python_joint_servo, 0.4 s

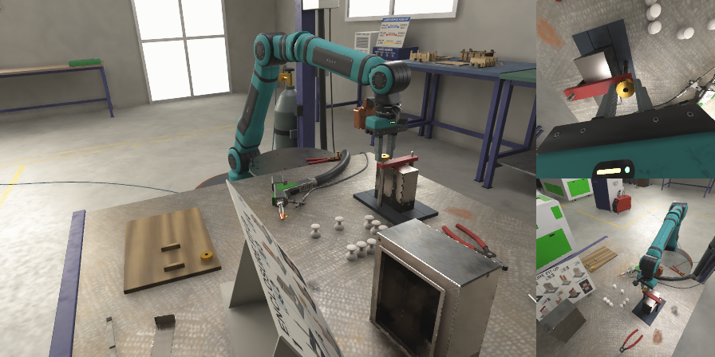R joints -18 24 77 0 79 -167, 853 262 180, 0 1 -100, 10 -100 -1, 29. Camera 1716 -324 562, -88 24 -40, 28 96 -5
arm.servo_j([-0.318, 0.417, 1.339, 0.005, 1.376, -2.922])
arm.gripper.move(0.029)

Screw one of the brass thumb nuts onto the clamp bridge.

arm.servo_j([-0.317, 0.417, 1.341, 0.005, 1.374, -2.922])
arm.gripper.move(0.020)
